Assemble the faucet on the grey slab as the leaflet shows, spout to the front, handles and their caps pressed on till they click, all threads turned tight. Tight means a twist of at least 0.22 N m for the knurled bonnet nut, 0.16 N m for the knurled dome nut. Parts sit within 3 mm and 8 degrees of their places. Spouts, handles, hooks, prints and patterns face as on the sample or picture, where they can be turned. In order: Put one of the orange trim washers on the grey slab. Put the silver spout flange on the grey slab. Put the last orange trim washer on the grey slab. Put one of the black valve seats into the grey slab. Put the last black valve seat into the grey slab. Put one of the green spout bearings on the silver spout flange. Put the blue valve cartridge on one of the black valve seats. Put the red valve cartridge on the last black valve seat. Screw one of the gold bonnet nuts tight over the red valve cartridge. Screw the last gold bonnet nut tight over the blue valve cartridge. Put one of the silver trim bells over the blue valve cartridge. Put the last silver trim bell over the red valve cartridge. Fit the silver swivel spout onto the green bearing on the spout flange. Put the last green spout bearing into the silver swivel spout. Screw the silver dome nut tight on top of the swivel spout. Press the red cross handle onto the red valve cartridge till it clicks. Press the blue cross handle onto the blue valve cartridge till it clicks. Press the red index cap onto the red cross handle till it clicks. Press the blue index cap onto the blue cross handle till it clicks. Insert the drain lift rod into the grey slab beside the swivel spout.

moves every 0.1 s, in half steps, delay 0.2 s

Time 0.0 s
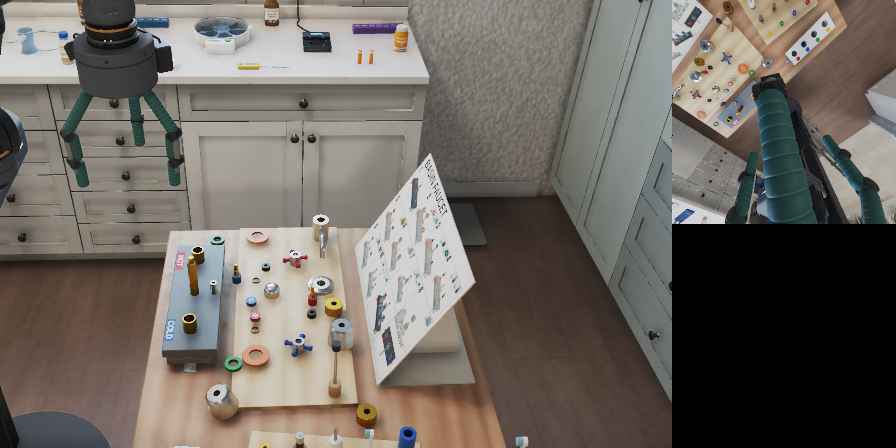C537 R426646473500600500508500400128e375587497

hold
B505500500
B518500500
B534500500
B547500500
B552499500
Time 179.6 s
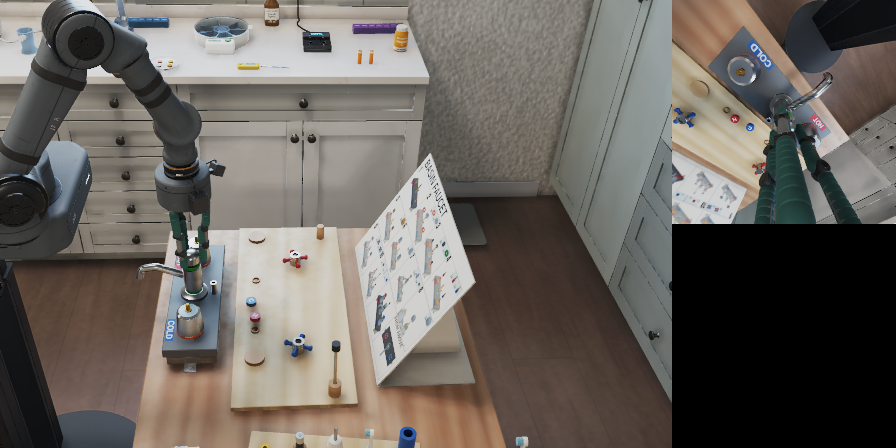C537 R430735534500600500400500500032e400614516

R500500500500606500510
R500500500500570500506
R500500500500524500500
R502502499500462500500
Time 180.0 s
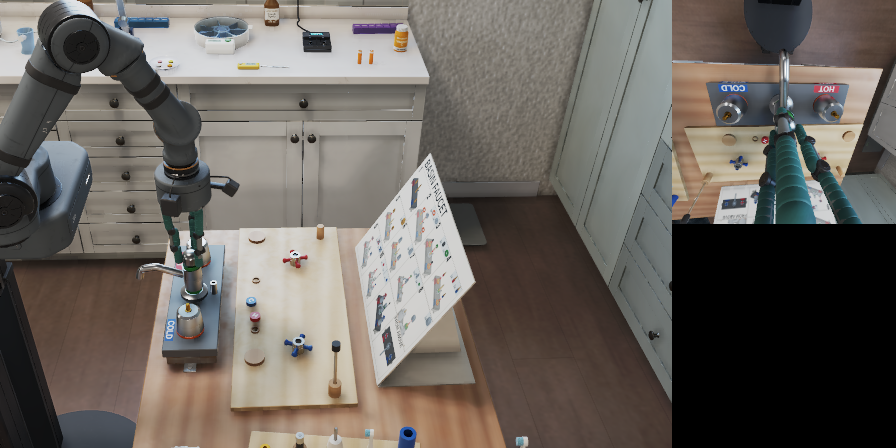C537 R430735534500600500432500573034e398615515

R499500498500412500500
R499500498500390500500
R501500502500388500500
R501500502500388500500
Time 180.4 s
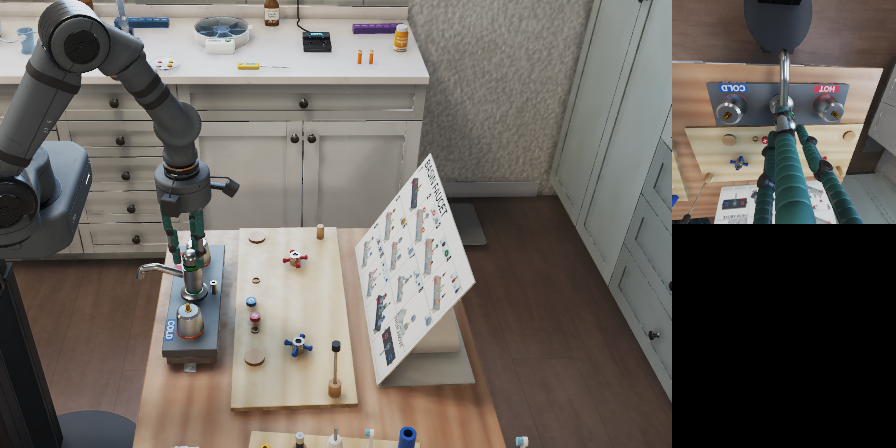C537 R430735534500600500419500559038e399615515

R500500500500388500500
R499500498500386500500
R500500500500386500500
R500500500500388500500
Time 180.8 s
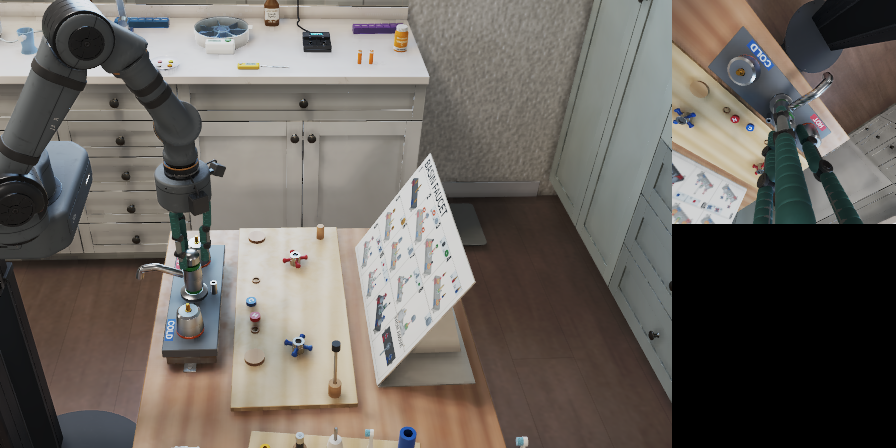C537 R430735534500600500402500480038e401614516

R500500500500388500500
R500500500500388500500e500498500
R500500500500388500500
R500500500500388500500
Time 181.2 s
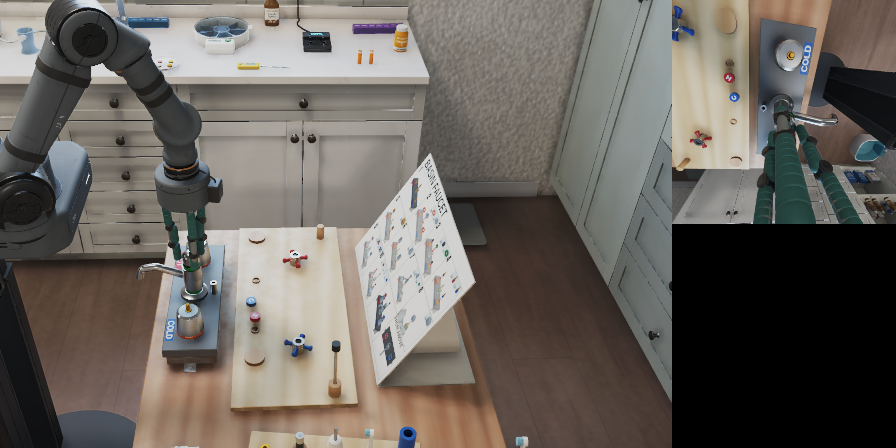C537 R430735534500600500449500414038e402613516

R501500502500386500500
R500500500500386500500
R500500500500388500500
R500500500500388500500
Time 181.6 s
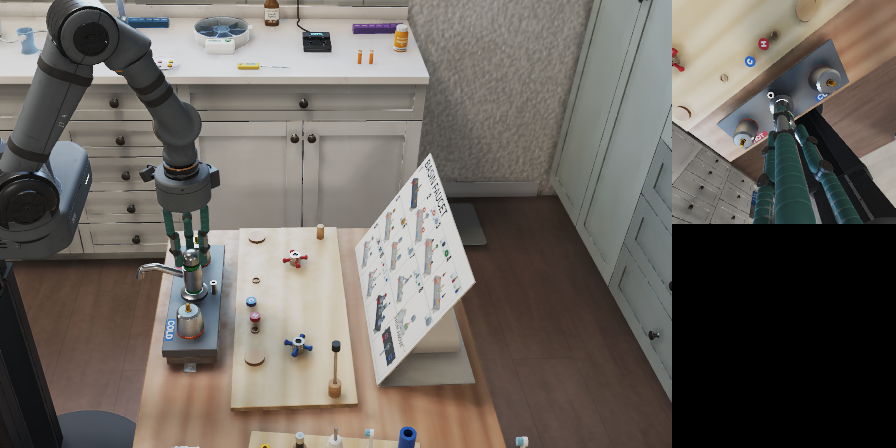C537 R430735534500600500530500405038e402612517

R500500500500388500500
R500500500499388498500
R500500500499386498500e499500498
R499500498498386501500
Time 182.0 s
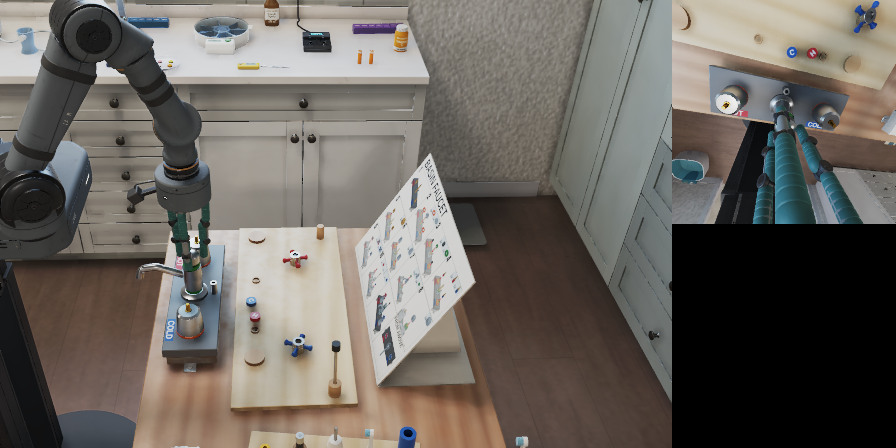C537 R430735534500600501591500458038e403612517

R499500498498388501500
R500500500500388500500
R501500502500388500500
R501500502500388500500
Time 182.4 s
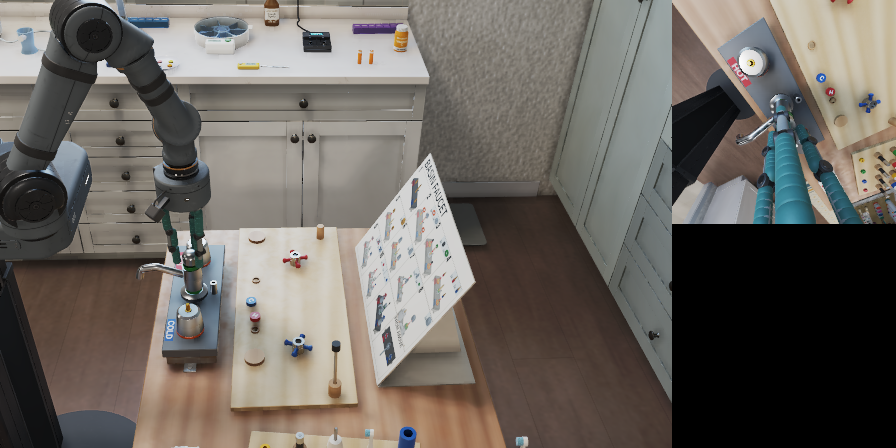C537 R430735533500600500592500539038e404611517

R500500500500388500500
R500500500500386500500
R500500500500394500500
R500500500500434500500
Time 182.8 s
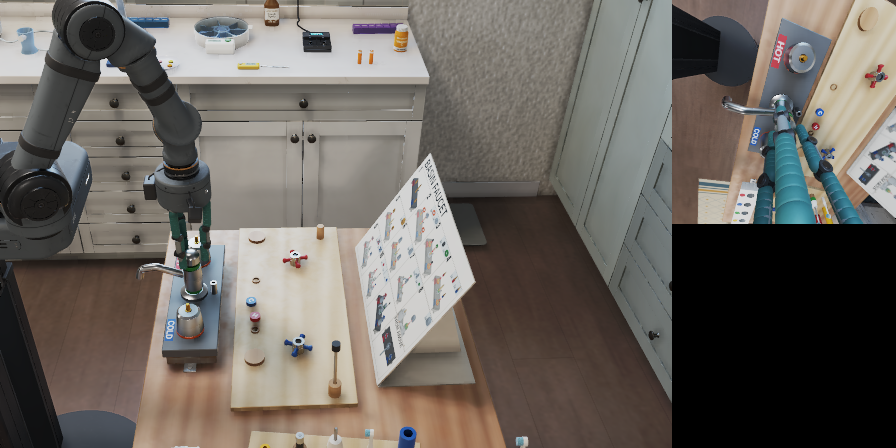C537 R430735534500600500533500594038e404611518

R500500500500476500500
hold
hold
R500500500500496500488
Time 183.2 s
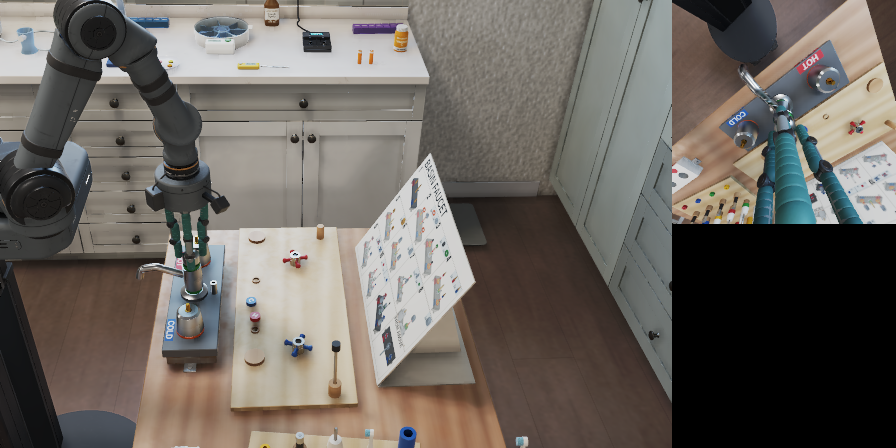C537 R430735534500600500482500598038e405611518

R500500500500500500500
R500500500500542500500e495506496
R500500500500588500500
R500500500500608500500
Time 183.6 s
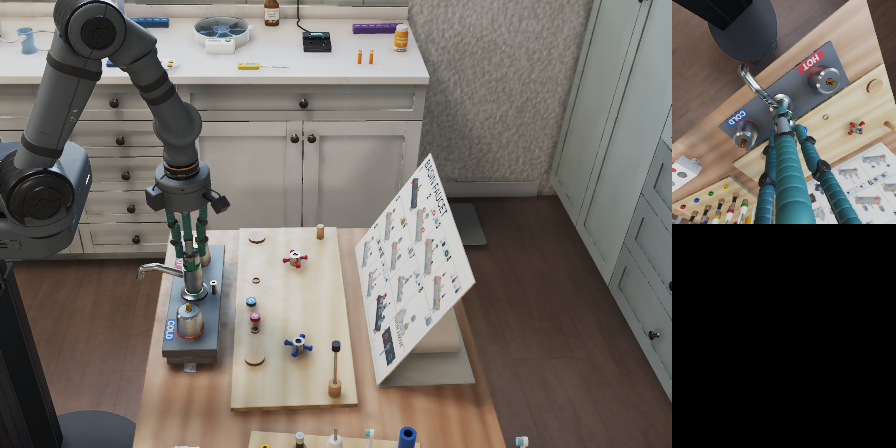C537 R430735534500600500485500599033e405611518

R500500500500612500500
R500500500500614500500
R500500500500614500500
R500500500500612500500
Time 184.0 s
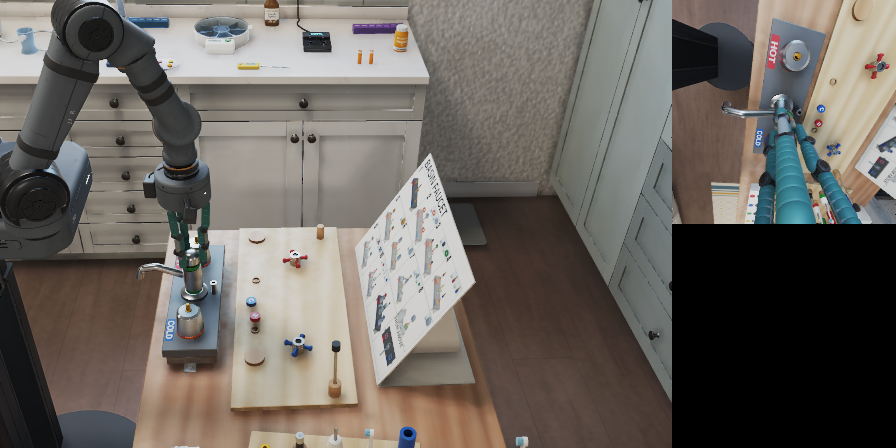C537 R430735534500600500560500580032e404611517

R500500500500612500500e495504496
R500500500500614500500
R500500500500614500500
R500500500500612500500
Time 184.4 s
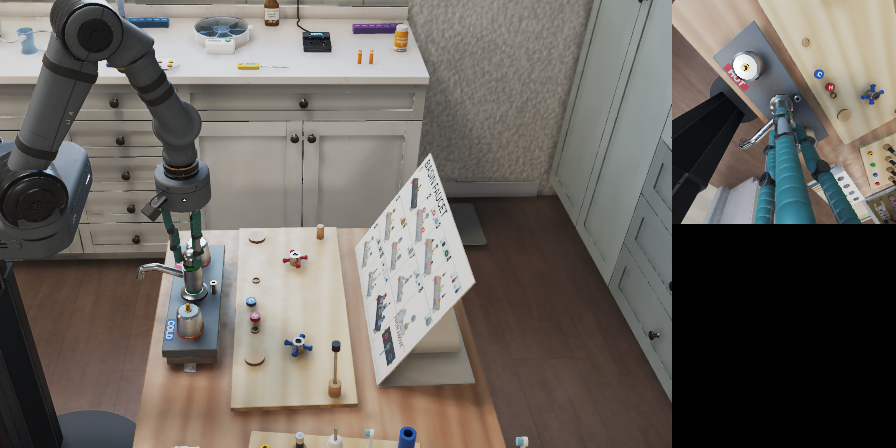C537 R430735534500600500600500509032e403611517

R500500500500612500500
R500500500500612500500
R500500500500614500500
R500500500500614500500
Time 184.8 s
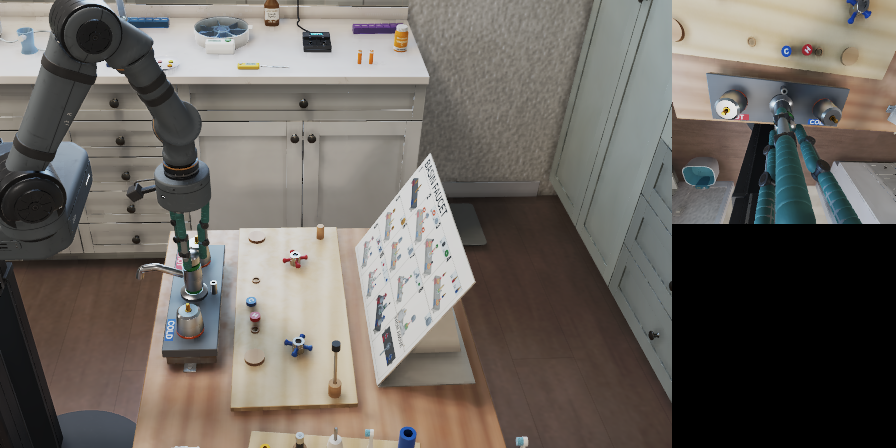C537 R430735534500600500574500433032e403612517

R500500500500612500500
R500500500500612500500e488506495
R500500500500614500500
R500500500502614499500
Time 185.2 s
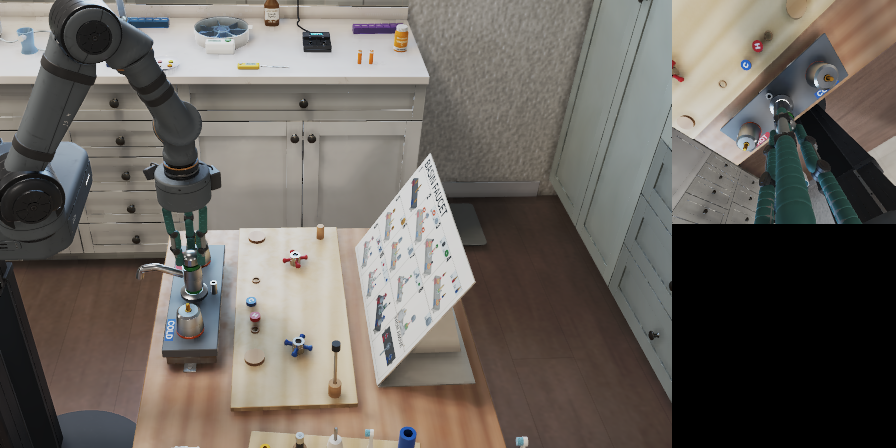C537 R430736534500600500500500400032e403612517

R500500500500612500500
R500500500500612500500
R500500500500612500500
R500500500500614500500e488506495
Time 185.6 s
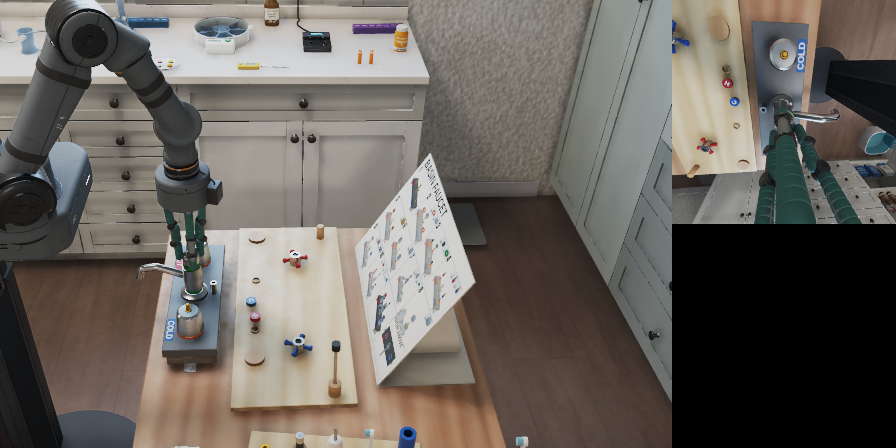C537 R430736534500600500426500433032e402613516

R500500500500614500500
R500500500500612500500
R500500500500612500500
R500500500500612500500
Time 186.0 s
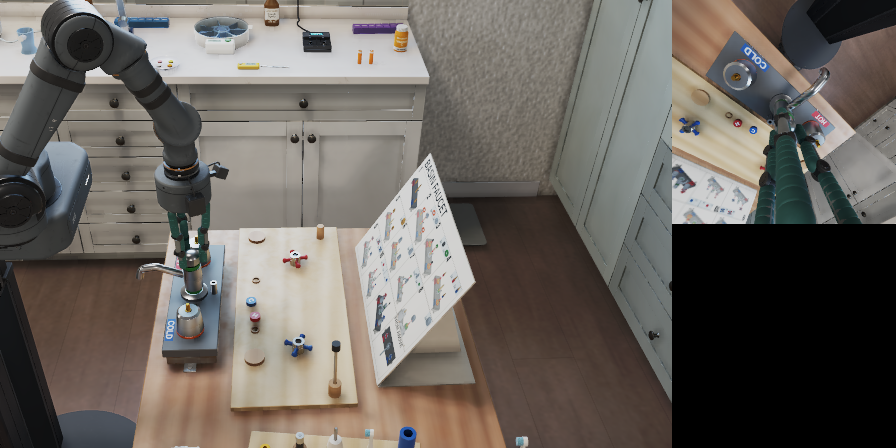C537 R430736534500600500401500511032e400614516

R500500500500606500510
R500500500500570500506
R500500500500524500500
R500500500500464500500
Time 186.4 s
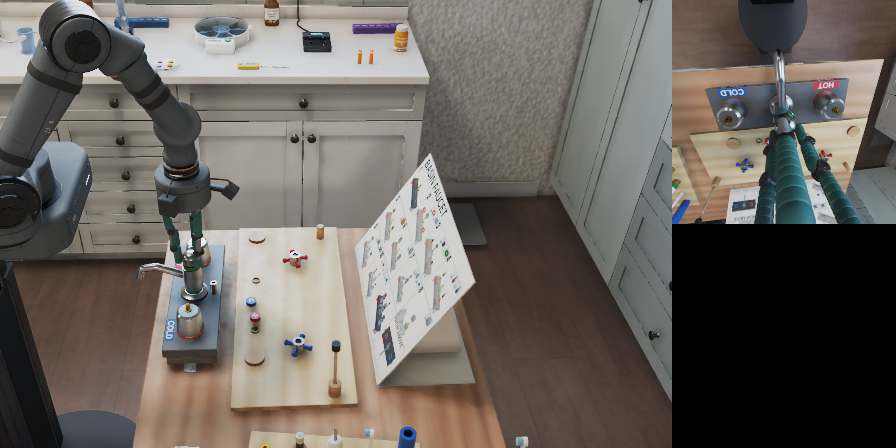C537 R430736534500600500437500577034e399615515

R500500500500414500500
R500500500500390500500
R500500500500386500500
R500500500500388500500
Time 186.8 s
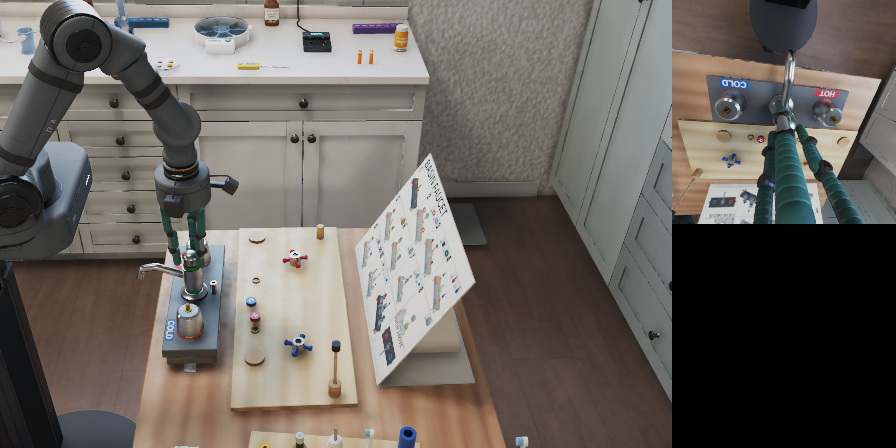C537 R430736534500600500414500550038e400615515

R500500500500388500500
R500500500500388500500
R500500500500386500500
R500500500500386500500e497498499
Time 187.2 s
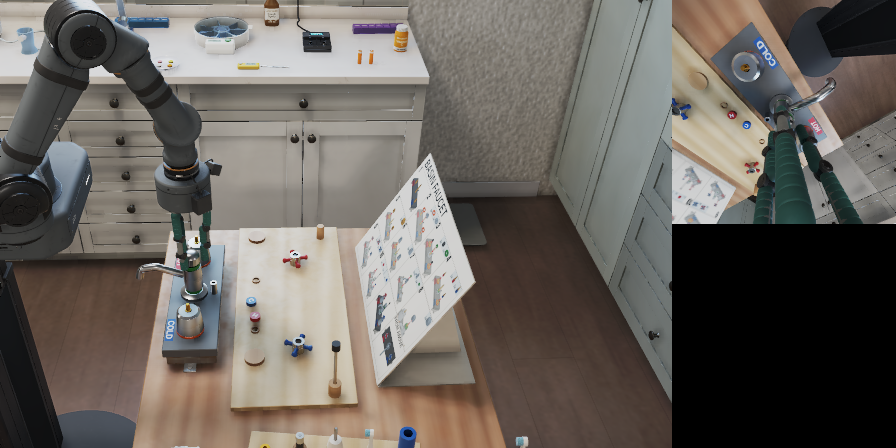C537 R430736534500600500405500470038e401614516

R500500500500388500500
R499500498500388500500
R500500500500388500500
R503500501500388500500
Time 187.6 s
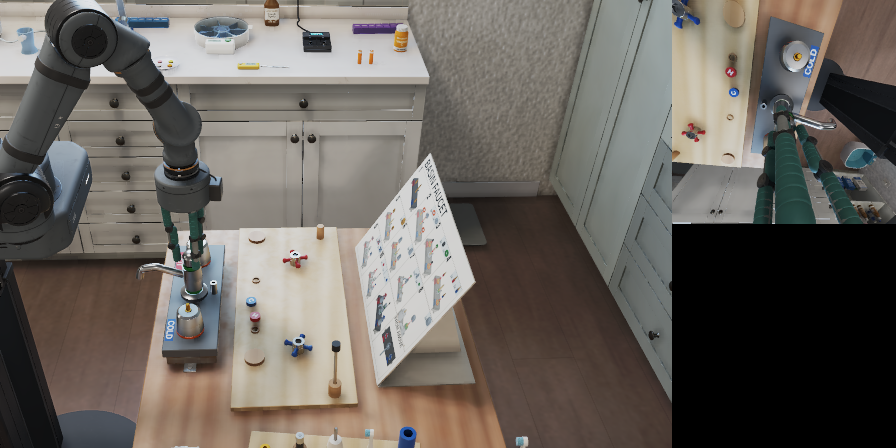C537 R430736534500600500459500409038e402613516

R500500500500388500500
R499500498500388500500
R500500500500386500500
R500500500500386500500
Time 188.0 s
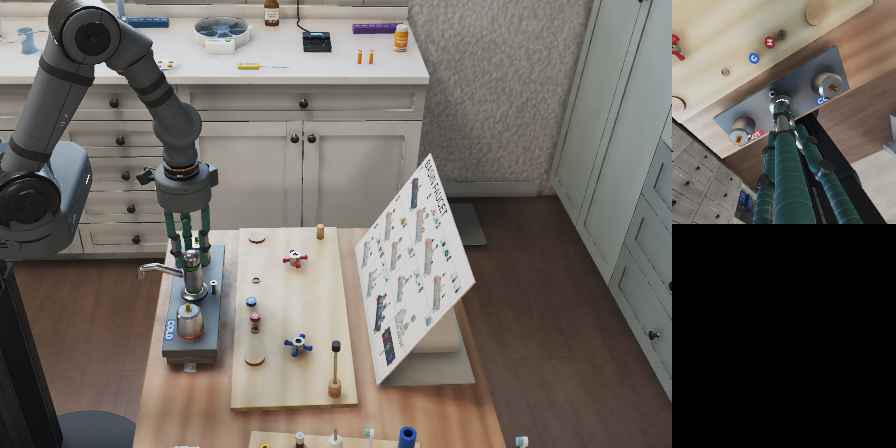C537 R430736534500600500539500408038e403612517

R500500500500388500500
R500500500500388500500
R500500500500386500500
R500500500499388498500e500504500
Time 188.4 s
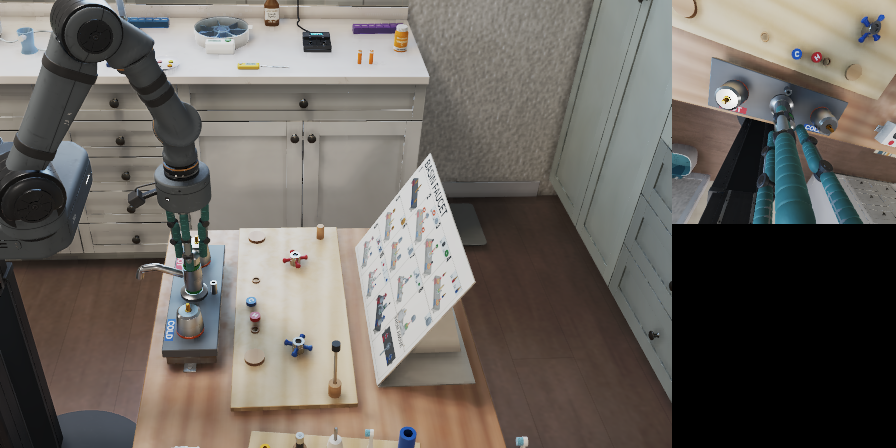C537 R430736534500600501595500468038e404612517

R500500500499388498500
R500500500500388500500
R500500500498386501500
R501500502500386500500
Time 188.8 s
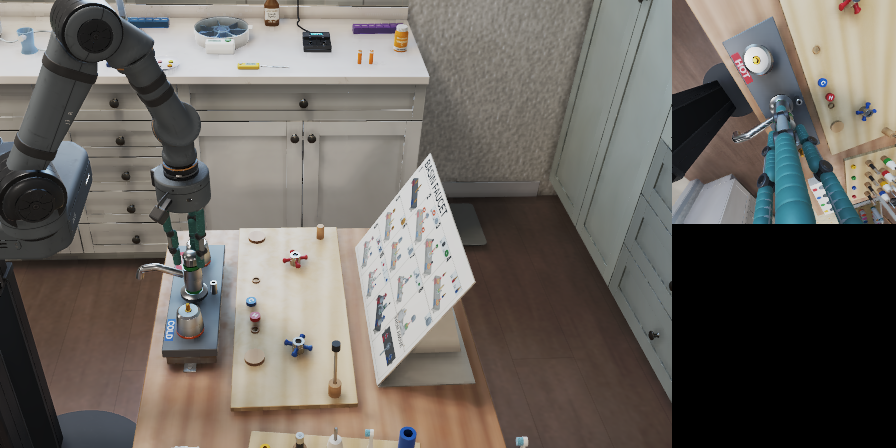C537 R430736534500600500587500549038e404612517

R501500502500388500500
R499500498500388500500
R499500498500394500500
R500500500500434500500
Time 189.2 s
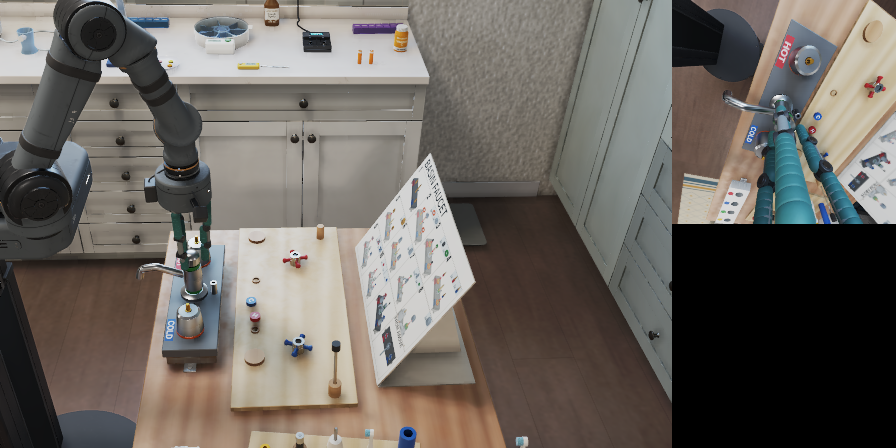C537 R430736534500600500523500597038e405611518

R500500500499476498500
R500500500
hold
R500500500500500500488
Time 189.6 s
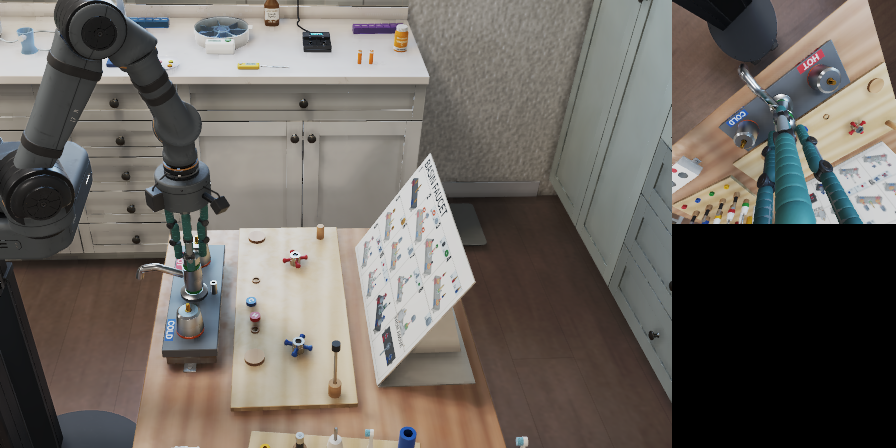C537 R430736534500600500482500598038e405611518

R500500500500496500500
R500500500500502500500
R500500500500542500500e495504496
R500500500501586502500
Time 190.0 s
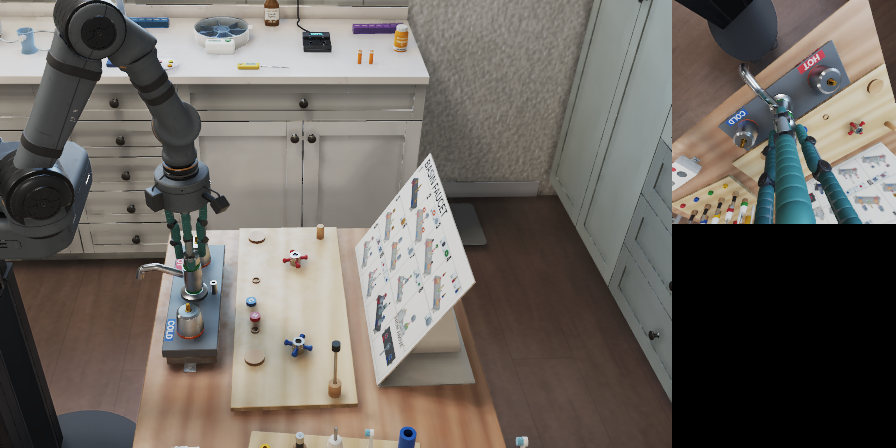C537 R430736534500600500481500598033e405611518

R500500500500608500500
R500500500500614500500
R500500500500614500500
R500500500500612500500
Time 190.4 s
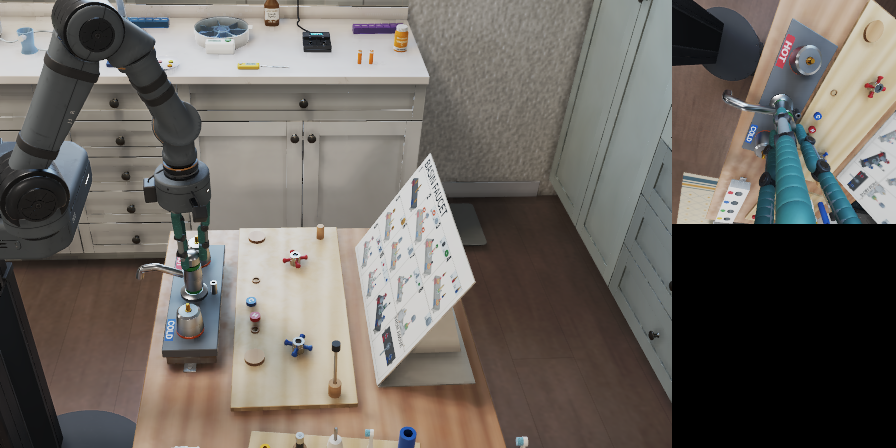C537 R430736534500600500542500591032e404611518

R500500500500612500500
R500500500500614500500
R500500500500614500500e496504493
R500500500500612500500
